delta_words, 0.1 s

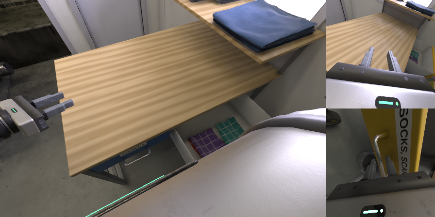R 390 638 95, -28 79 55, -36 -62 70, 28. L -302 336 247, 53 35 77, 82 0 -57, 39. Base. Head -26 57. Camera 1341, 0 84 54, 100 0 0

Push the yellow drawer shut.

R left 3 down 9 away 6 tipaway 0 B500500500
